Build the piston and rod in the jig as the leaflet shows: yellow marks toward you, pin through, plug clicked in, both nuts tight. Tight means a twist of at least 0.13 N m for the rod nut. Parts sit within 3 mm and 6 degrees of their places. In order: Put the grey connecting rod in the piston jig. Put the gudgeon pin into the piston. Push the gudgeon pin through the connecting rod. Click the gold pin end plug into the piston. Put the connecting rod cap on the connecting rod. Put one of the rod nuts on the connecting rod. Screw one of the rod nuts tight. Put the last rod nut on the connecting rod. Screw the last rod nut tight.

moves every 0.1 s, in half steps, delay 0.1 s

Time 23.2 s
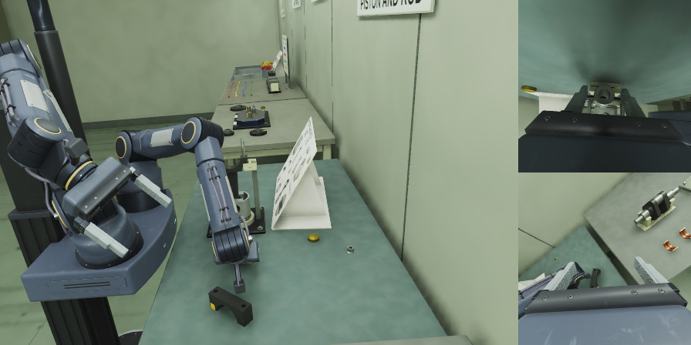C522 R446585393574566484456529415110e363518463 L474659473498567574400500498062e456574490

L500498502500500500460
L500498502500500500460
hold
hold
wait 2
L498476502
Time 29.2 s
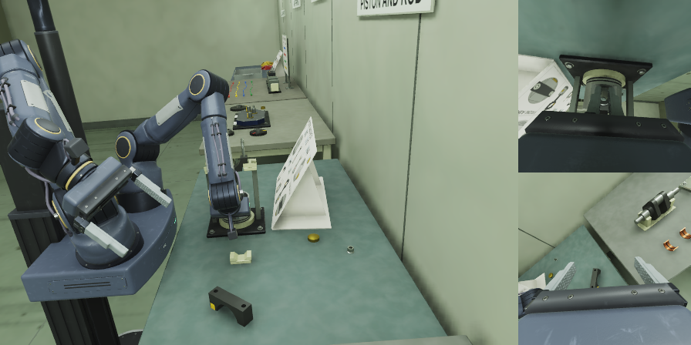C522 R446585393574566484456529415110e363518463 L468647513498567574400500497011e459548519

L497498508e505502509
L497498522
L498500532
L498500536
L497498530
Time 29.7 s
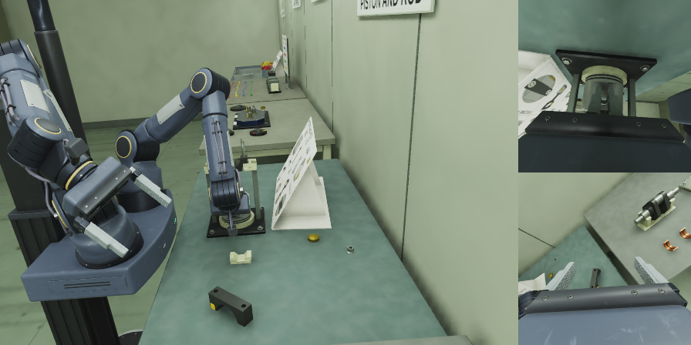C522 R446585393574566484456529415110e363518463 L468647518498567574400500497011e460547522

L497498522
L498500516
L498500514
L499500512
hold
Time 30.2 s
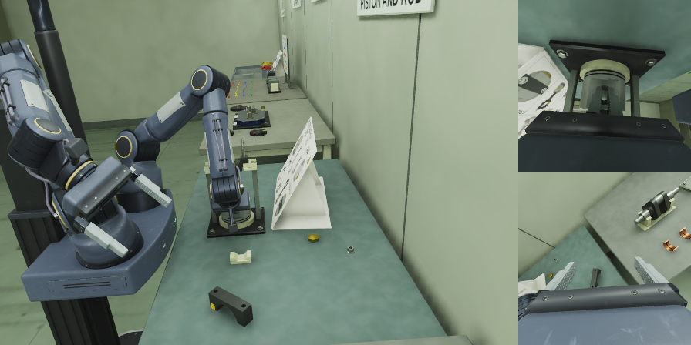C522 R446585393574566484456529415110e363518463 L467647523498567574400500497011e460546525

L498498496
L498498482
L500500468
L498500462
L499500470
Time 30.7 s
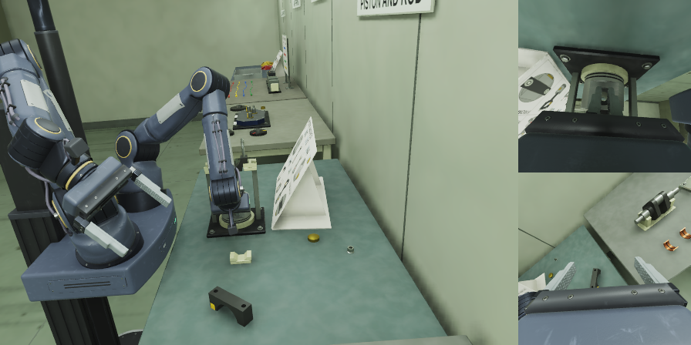C522 R446585393574566484456529415110e363518463 L468647518498567574400500497011e460547523

hold
hold
hold
L498500480497496494540
L501500460495492487540
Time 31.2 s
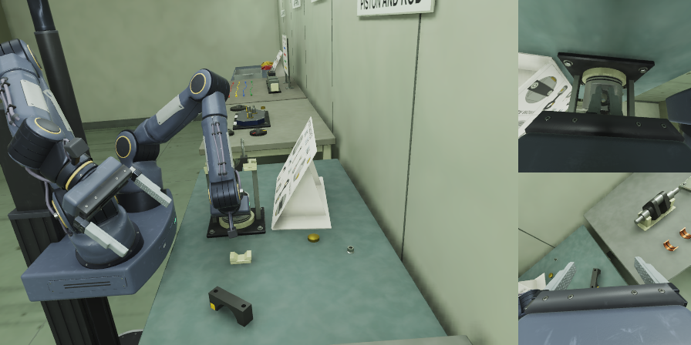C522 R446585393574566484456529415110e363518463 L468647515498567574400501497011e460548520

L502500452492486481540
L505500456489480475540
L511498461489476473537
L518496466489476473500
L527494473487476472500
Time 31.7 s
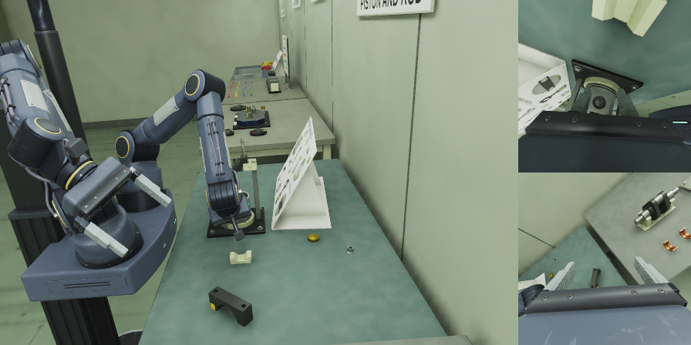C522 R446585393574566484456529415110e363518463 L470647503501573569404520480055e457547515

L534492482487476472500
L538492488487476474500e500494514
L539492490487476474500
L539490494487474476500
L539490496487474476500
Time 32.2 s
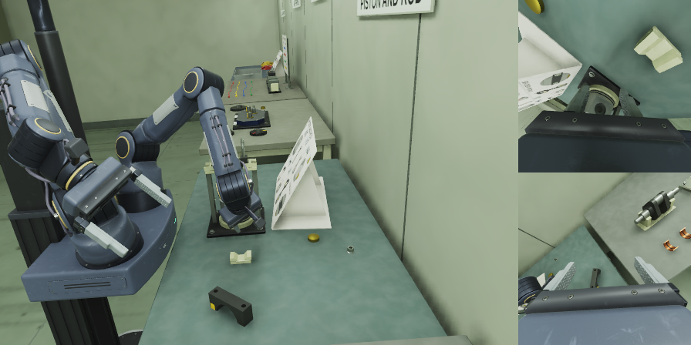C522 R446585393574566484456529415110e363518463 L480646498505580560419538456056e456545516

L538490498487474476500
L540490499484474478500
L540490501484472478500
L538490500486472478500
L540490501486472478500
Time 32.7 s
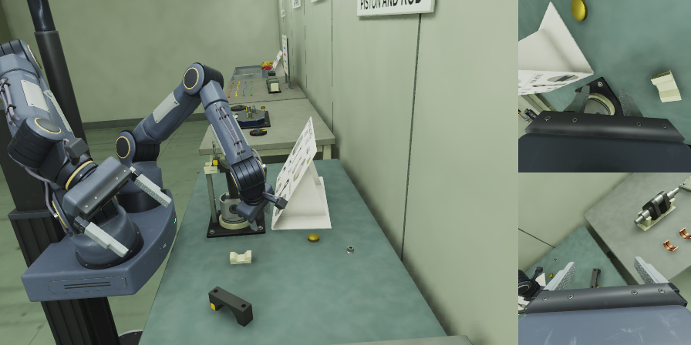C522 R446585393574566484456529415110e363518463 L490643498508586551442545432056e456543520

L540490501484472480500
L540490501484472480500
L538490502484470482500
L540492503484470482500
L540492501484470482500
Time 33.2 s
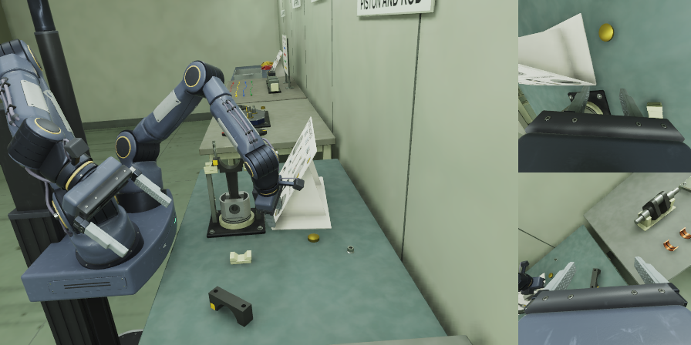C522 R446585393574566484456529415110e363518463 L502641498511591541471542414056e456542523

L540492501484470484500
L540492501484470484500
L540494503484470484500
L540496501483470486500
L538500502483470488500
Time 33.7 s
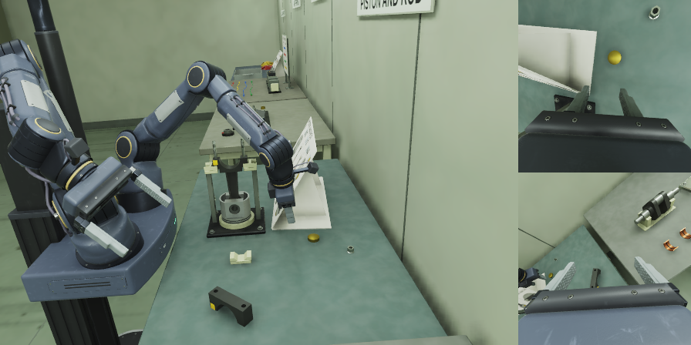C522 R446585393574566484456529415110e363518463 L513640498514594531502530405056e457542526

L540504503483468488500
L538510502483468488500e515516514
L532516502483470488500
L524526505481470488500
L516534504481470490500
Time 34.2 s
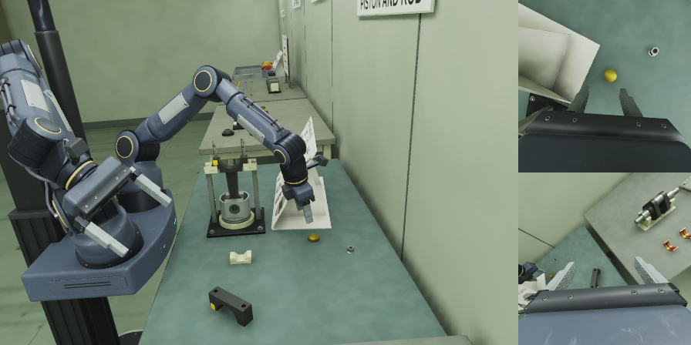C522 R446585393574566484456529415110e363518463 L523643498517596520533514406056e461546529

L512540503483470492500
L508538503485474494500
L504522502491484495500
L500508502
hold
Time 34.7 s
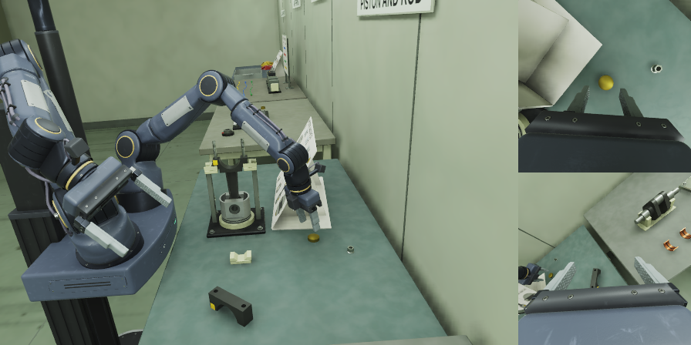C522 R446585393574566484456529415110e363518463 L526651499519597512553500415056e463549530

hold
L504514500
L508532501
L509542505
L507536505
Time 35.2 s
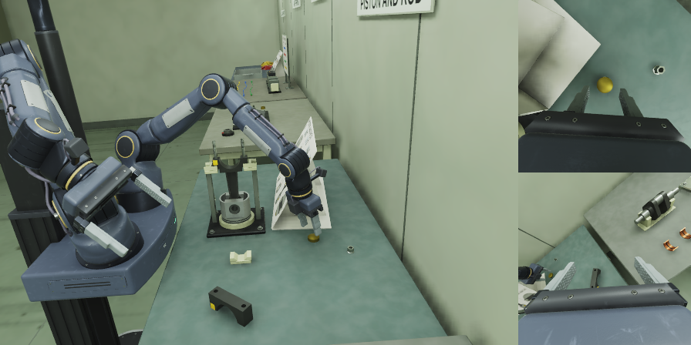C522 R446585393574566484456529415110e363518463 L527656499519597512552500415056e464552529

L506528505
L502520504
L500510502
hold
hold
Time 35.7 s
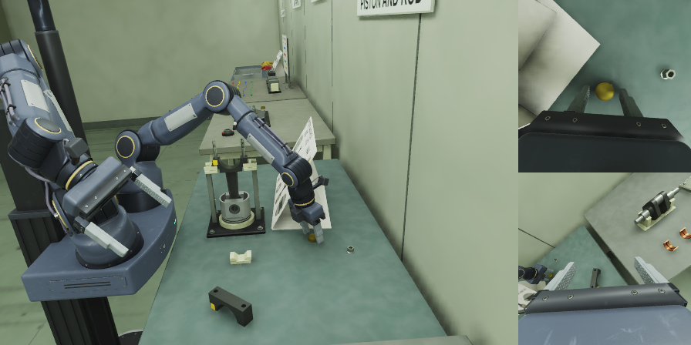C522 R446585393574566484456529415110e363518463 L528662499519597512552500415056e467556528

hold
L500498502500500500460
L498498502500500500460
L498498500500500500460
L498498500500500500460
L498500500500500500465
hold
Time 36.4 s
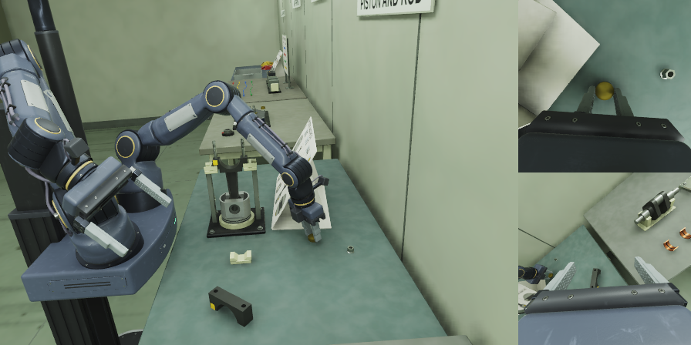C522 R446585393574566484456529415110e363518463 L528662499519597512552500415034e467557528

hold
hold
L498500502
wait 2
L498472502
L498444502502502500500
L500432502508510501500
L498440504518518502500
L496444504526522503500
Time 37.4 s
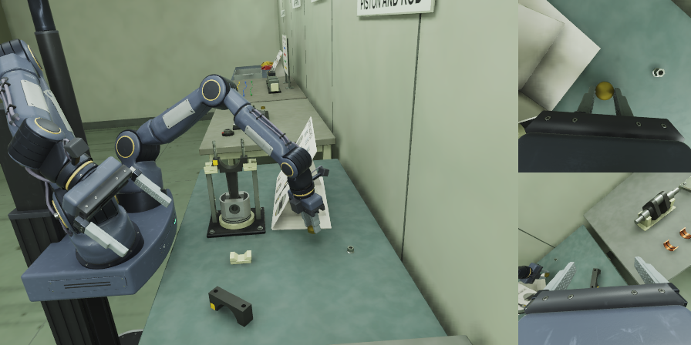C522 R446585393574566484456529415110e363518463 L528653500519597514550502413034e464552529

L487450505528524505500e490488481
L473460503527524507500
L463474504527524507500
L455484503529524509500
L452492500527522511500
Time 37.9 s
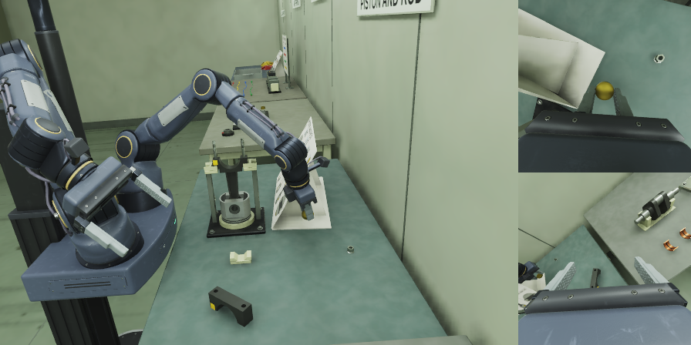C522 R446585393574566484456529415110e363518463 L523642501520592533529527408034e460547524

L448498500529522511500
L449502502529522511500
L449502502529522513500
L449502502526522515500
L450504500526520517500
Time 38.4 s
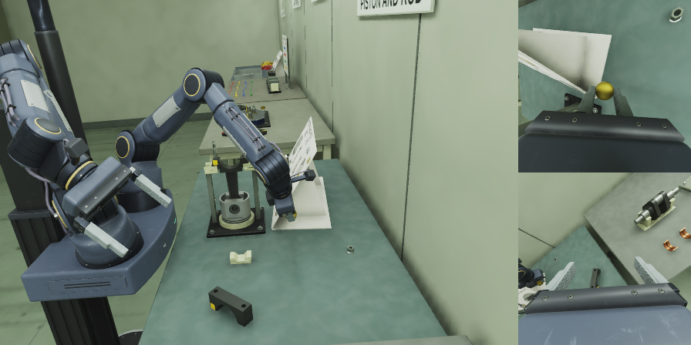C522 R446585393574566484456529415110e363518463 L511641501519583552506552415034e456545515

L450506500528520517500
L452504500528518517500
L450504500526518517500
L451506502526518519500
L451506502526516521500
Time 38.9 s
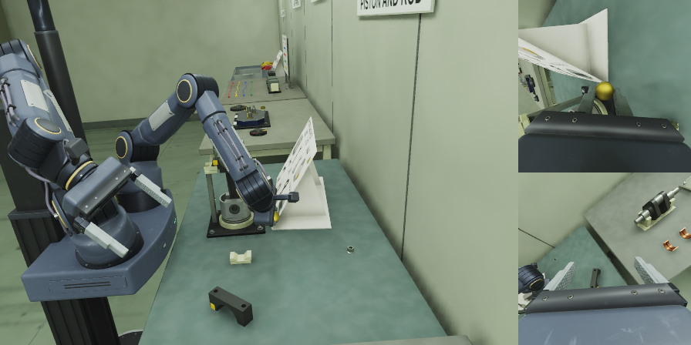C522 R446585393574566484456529415110e363518463 L498643501518571568481570432034e453547506

L449506502528514521500
L447504502528514523500
L449504502528514523500
L451504504526512523500
L451504506526512523500e499526478
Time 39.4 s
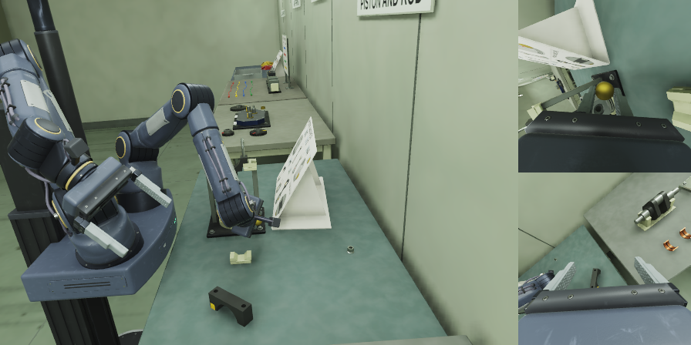C522 R446585393574566484456529415110e363518463 L485645501515555582457578455034e451553497

L451504508525510525500
L450506514527508527500
L454504519525508525500
L461502528525508527500
L470500537525506527500
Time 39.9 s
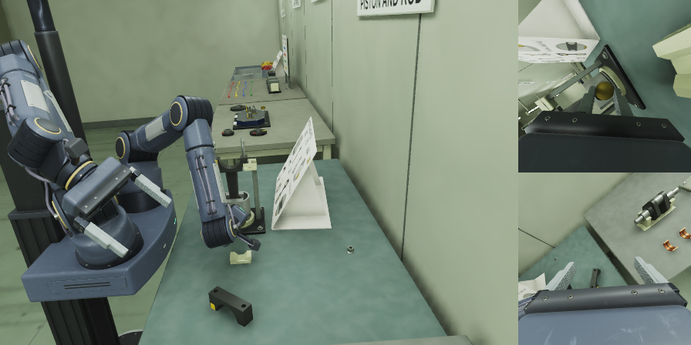C522 R446585393574566484456529415110e363518464 L472646504513538592436574479034e450559491

L483496546525504527500e498516486
L490494549525502527500e496514485
L494496548518502520500
L497498544511502511500
L497498528504500504500
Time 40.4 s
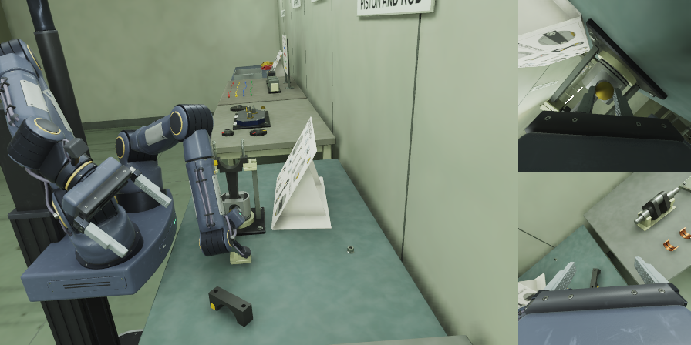C522 R446585393574566484456529415110e363518463 L468646515510520598419559496034e451563489

hold
L498498502500500500500
hold
hold
L500498504
L501498508
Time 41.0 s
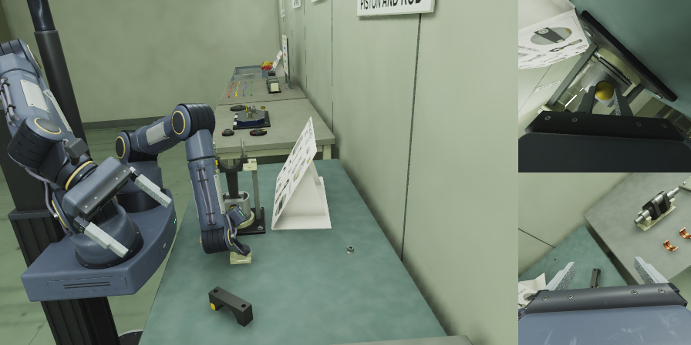C522 R446585393574566484456529415110e363518463 L467646518510518598418557497034e451563490

L501498512
L500498514
L498498514
L498498516
L500498520502500500500
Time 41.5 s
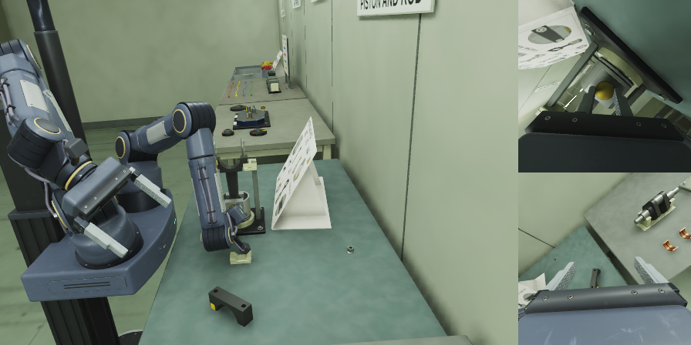C522 R446585393574566484456529415110e363518463 L468646520510519598418557497034e452562491

L499498524
hold
hold
L499500506
L498500498
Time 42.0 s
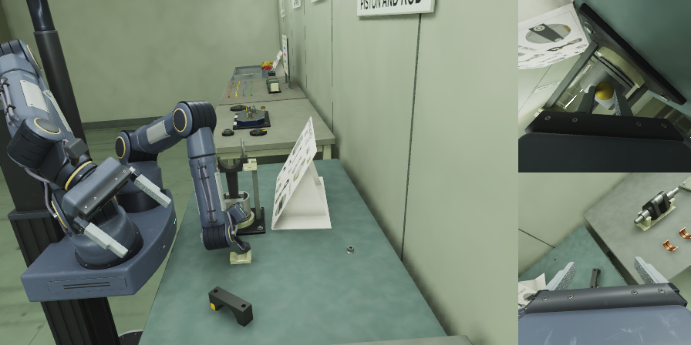C522 R446585393574566484456529415110e363518464 L468645522510518598418557497034e452562492

L498498496
hold
hold
L498498498500500500510
L498498498500500500508
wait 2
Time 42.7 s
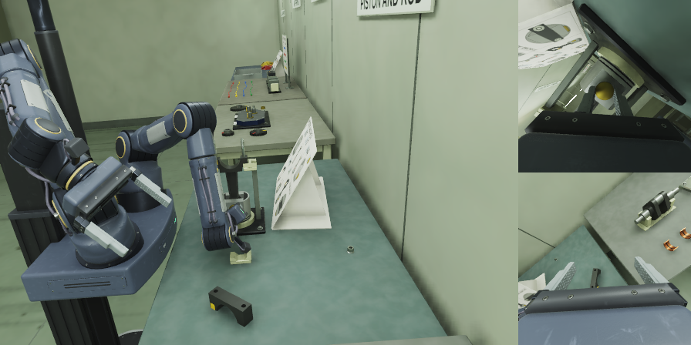C522 R446585393574566484456529415110e363518463 L468646522509518598418557498034e452562491

hold
hold
L500502500497502506500
L500504498496502520500
L498504496493502529500
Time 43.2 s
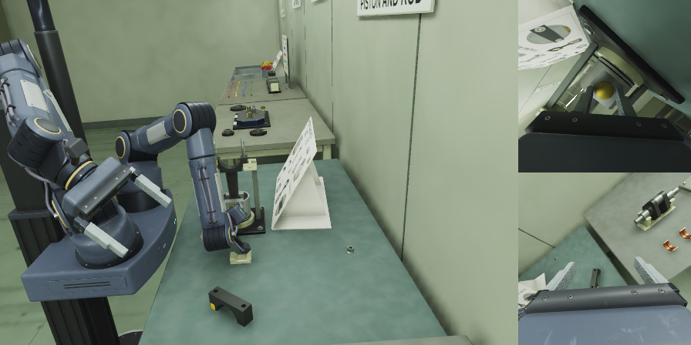C522 R446585393574566484456529415110e363518463 L468646521510519598417556498042e452562491

L499504494492502533500
L499502494492502531500
L500502496492502531500
L498504496492502531500
L498504496492502531500
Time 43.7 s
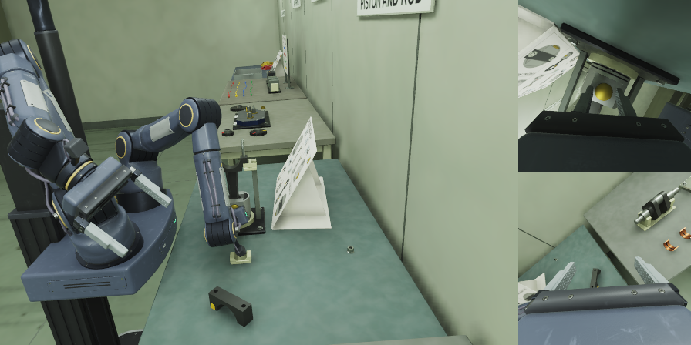C522 R446585393574566484456529415110e363518463 L468647519505527596404529497042e455561497

L499504494492502531500
L499504494492502533500
L498502496493502525500
L498500500497500512500
hold
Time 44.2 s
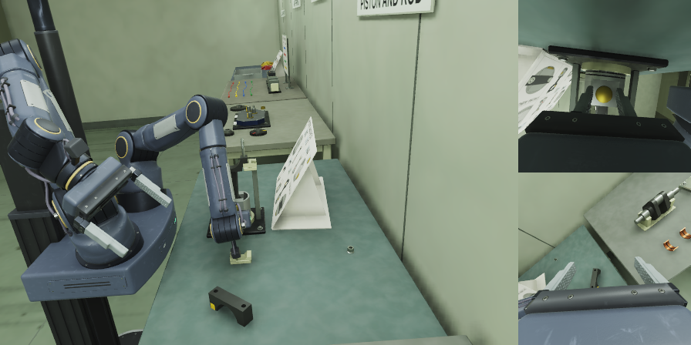C522 R446585393574566484456529415110e363518463 L468648517498534594400501498042e459561502

hold
L498498500500500500467
hold
hold
hold
hold
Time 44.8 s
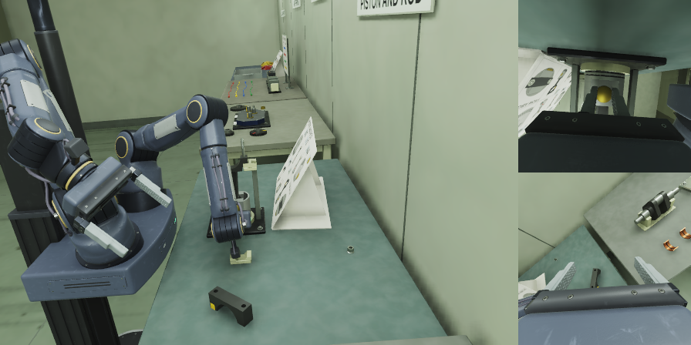C522 R446585393574566484456529415110e363518463 L468648517497534594400500497019e459561502

hold
L499500506
L499500512
L498498516
L498498514
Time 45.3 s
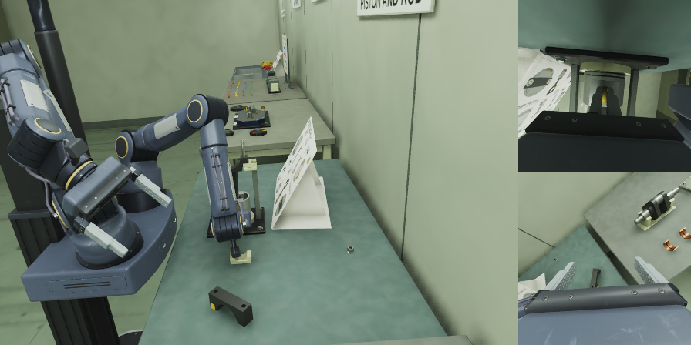C522 R446585393574566484456529415110e363518463 L468648519497534594400500497008e459561502

L499500512
L496500514
L496500516
hold
L499500508
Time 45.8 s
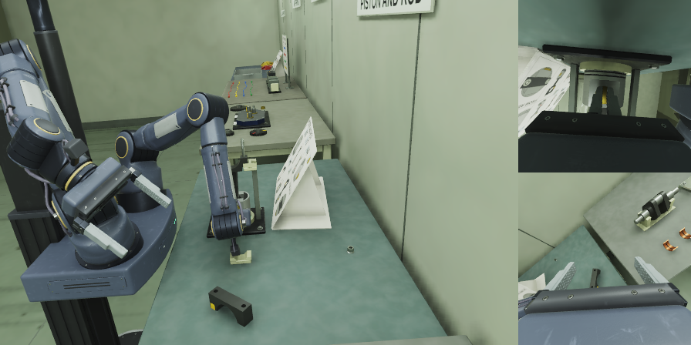C522 R446585393574566484456529415110e363518463 L468648520498535594400500498008e459560503

L498498496
L498500484e501510494
L499500474
L501500478
L499498490
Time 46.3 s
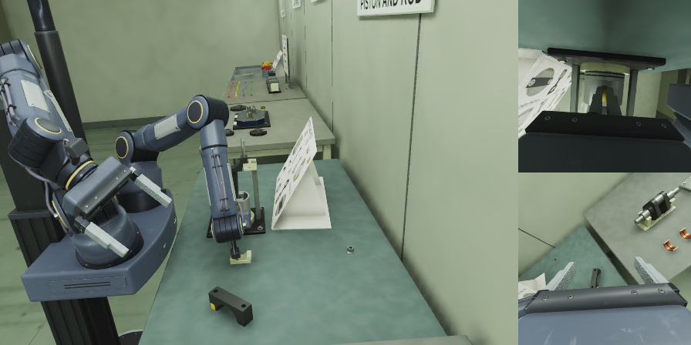C522 R446585393574566484456529415110e363518464 L468648516497534594400500497008e459562502

hold
hold
hold
L499500476496500496540e481496474
L500502450493500493540e471496458
L501502436483500486540
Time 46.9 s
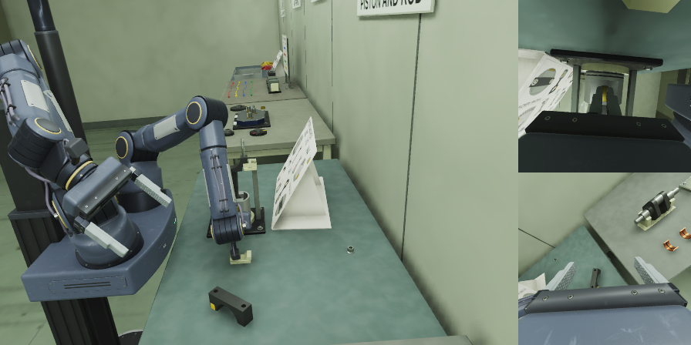C522 R446585393574566484456529415110e363518463 L468648514498535594400501497008e458562499

L503504440476498479540
L501502438471498476540
L499500439470498478528
L497494437470496478500
L497490437468494478500
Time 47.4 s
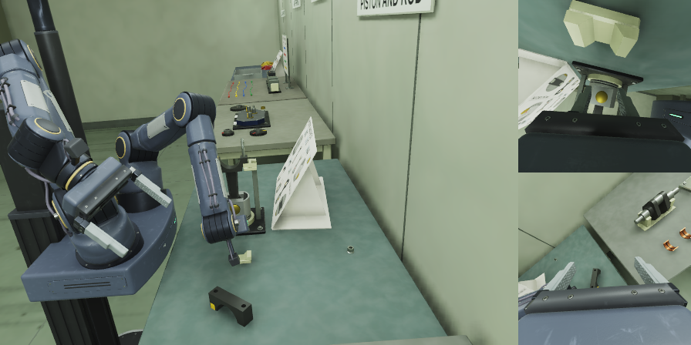C522 R446585393574566484456529415110e363518463 L469649497504554584402517494048e452557495

L495486439468494478500
L493484441470492480500
L493482441468492480500
L495480441468492480500
L493480443468490482500
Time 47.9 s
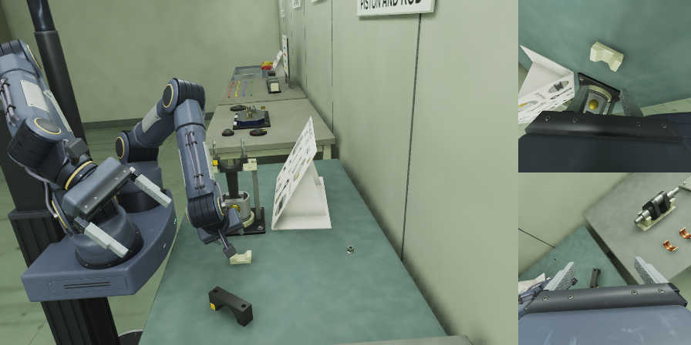C522 R446585393574566484456529415110e363518463 L467645479512574566407532481058e446548495

L491478441468490484500
L491476441467490486500
L491476441467488486500
L491476441465488486500
L491478443465488488500e490478515
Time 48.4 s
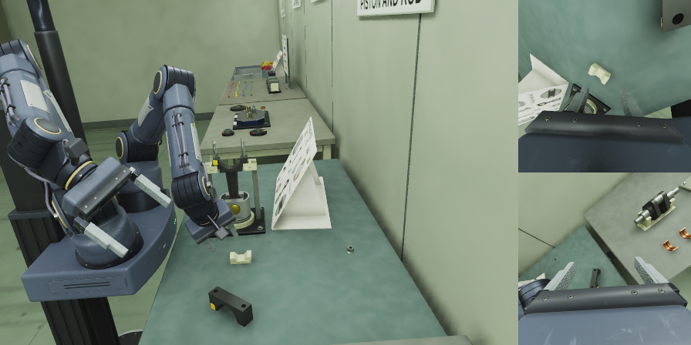C522 R446585393574566484456529415110e363518463 L466639463518588543415537461058e441540498

L493478439465488490500
L495480441467488490500
L493480437467488492500
L493484439466488494500
L497494435464486494500
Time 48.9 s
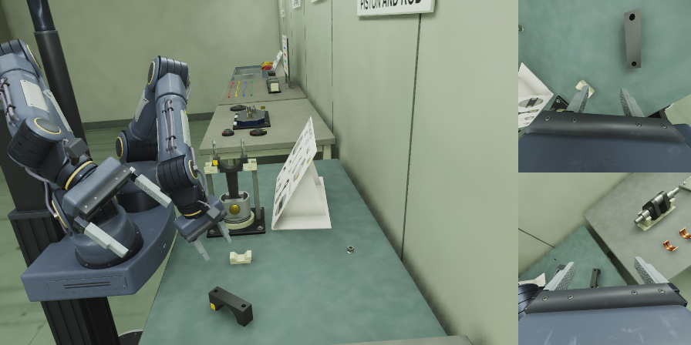C522 R446585393574566484456529415110e363518463 L464634446524596517424529442058e437535501

L501508440464486494500
L508526451464486496500
L512542463464488498500
L515550476468488498500
L514550482470490501500
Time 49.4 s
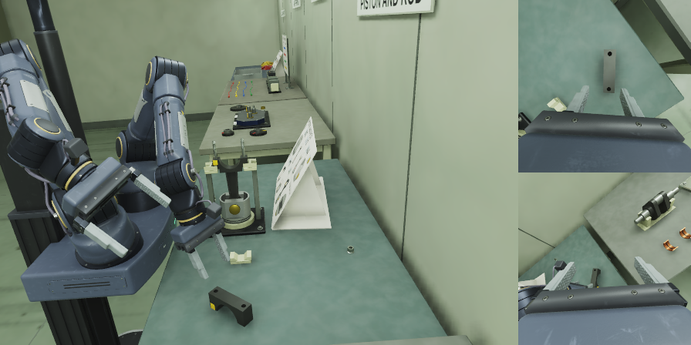C522 R446585393574566484456529415110e363518463 L465638431527596489434511426058e437535499

L509530491482494500500
hold
hold
hold
hold
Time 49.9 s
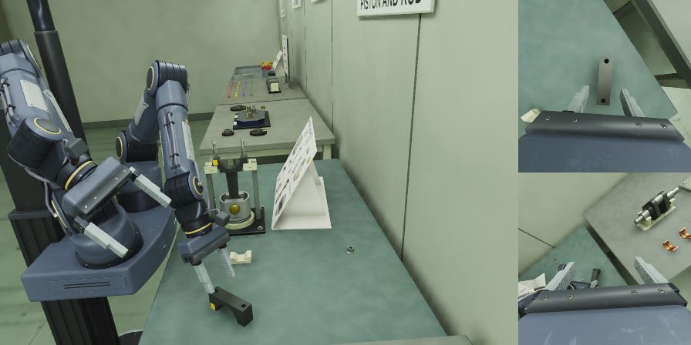C522 R446585393574566484456529415110e363518463 L467645429528593478438500422058e437537498

hold
L500500502
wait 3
L509518495498500500500
L517536488
L518544486
L516544488
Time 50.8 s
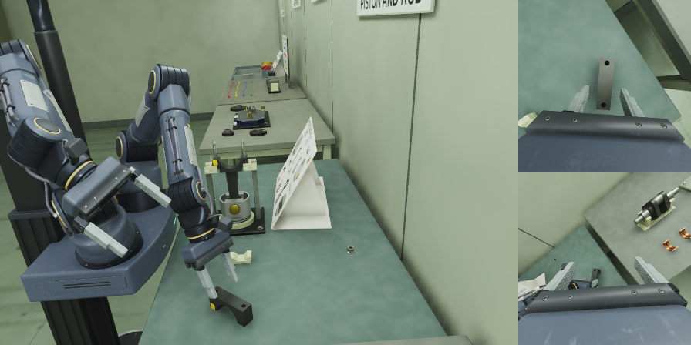C522 R446585393574566484456529415110e363518463 L469650427528593477438500422058e439540495

L511536493
L507524495
L502512498
hold
hold
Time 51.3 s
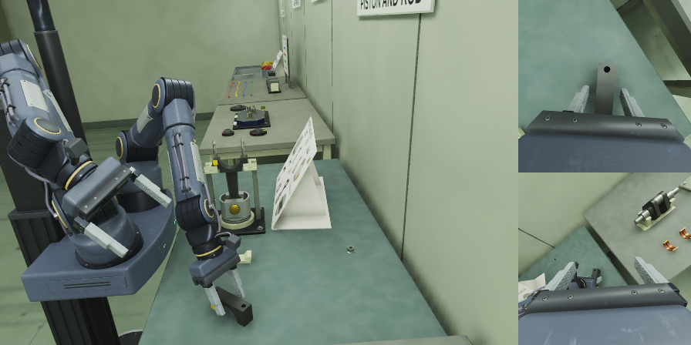C522 R446585393574566484456529415110e363518463 L472658425528593477438500422058e441547491

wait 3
L498498502500500500460
L498498502500500500460
L500498502500500500460
hold
hold
L498500502500500498460
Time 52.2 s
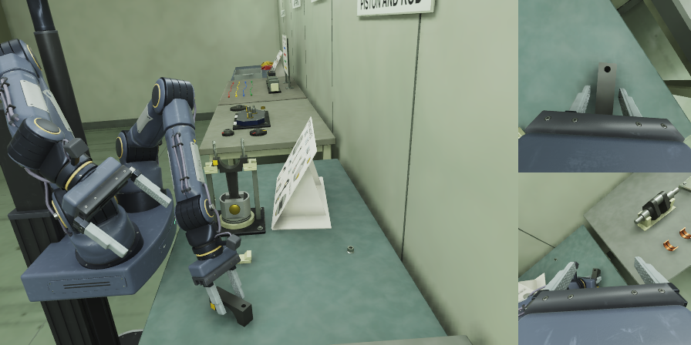C522 R446585393574566484456529415110e363518463 L472658425528593477438500422046e441547491

L498500502500500498469
hold
L500500502498500500500
hold
hold
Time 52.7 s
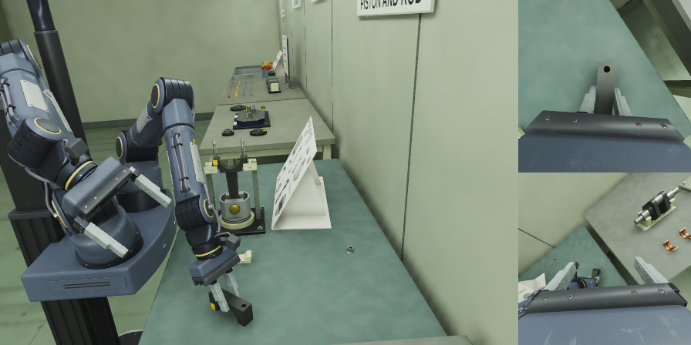C522 R446585393574566484456529415110e363518463 L472658425528593477438500422030e441547491

hold
hold
L498470502e506488519
L498438502e504472533
L502404498
L500388502
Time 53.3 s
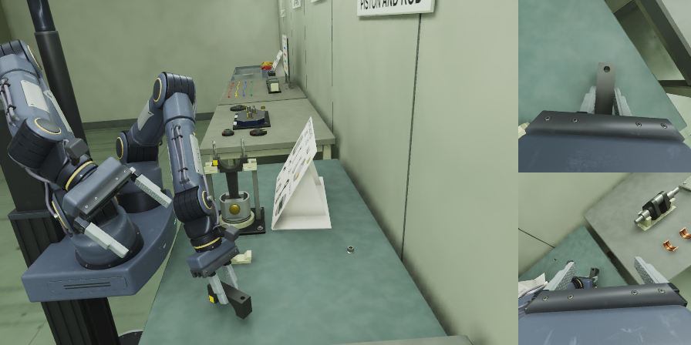C522 R446585393574566484456529415110e363518464 L472650425529593477438500422030e441544494

L499380510
L498380520
L498388538
L498396554
L496404570
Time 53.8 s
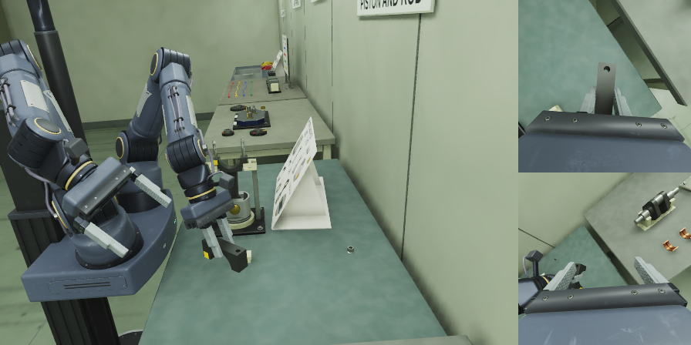C522 R446585393574566484456529415110e363518464 L472622431529593477438500422030e438531509

L495412578
L494418584500494500500
L496420588500488500500
L496424590500484502500
L495426592502482502500
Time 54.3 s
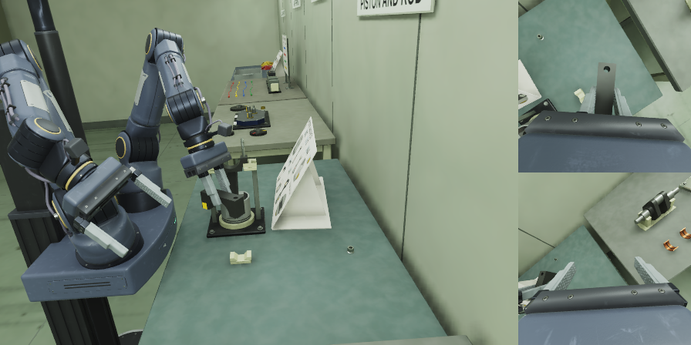C522 R446585393574566484456529415110e363518463 L471601453529593479442500419030e430519531

L495428594502482500500
L495426594500480500500
L495430594500480500500
L497430596500480500500
L497432596500480500500
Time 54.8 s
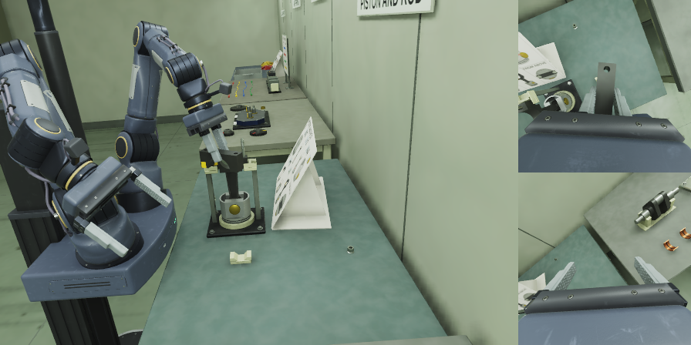C522 R446585393574566484456529415110e363518463 L470583477531594485457500410030e416513551

L495434596500480500500
L494434600500480498500
L496436600500480498500
L496438600500478500500
L496442600500480500500
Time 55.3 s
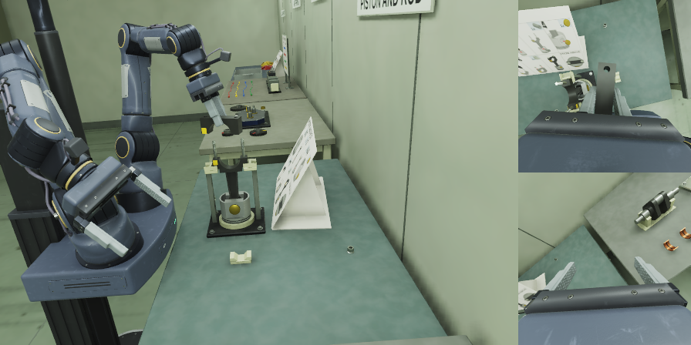C522 R446585393574566484456529415110e363518463 L469567504533594491474500403030e399513566

L496450604500480498500
L496464604500480496500
L496506590500480496500
L496548568500480498500
L499574542500480498500
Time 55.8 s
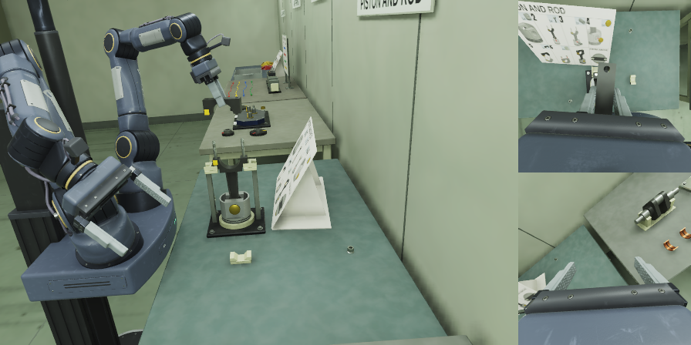C522 R446585393574566484456529415110e363518463 L468563529536593497492500400030e384515574

L500576516500484498500
L498566502500490500500
L498550500500494500500
L498524500
hold
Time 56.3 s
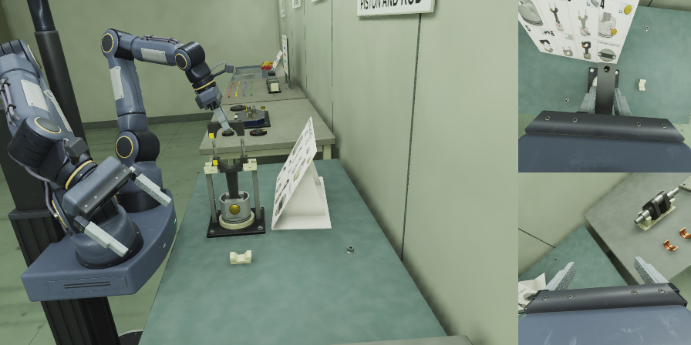C522 R446585393574566484456529415110e363518463 L468581533536593501503500400030e382516574

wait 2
L498496500
L498498498
L500502498498500498500
L500508498
L500512500
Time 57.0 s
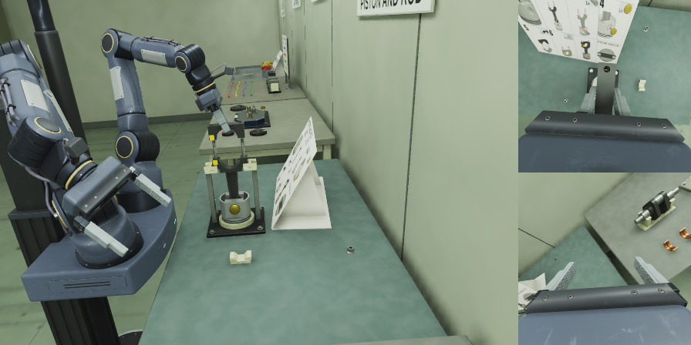C522 R446585393574566484456529415110e363518463 L469582532537593500503499400030e382516574

L498522500
L498536500
L498548498
L498552498
L498542500
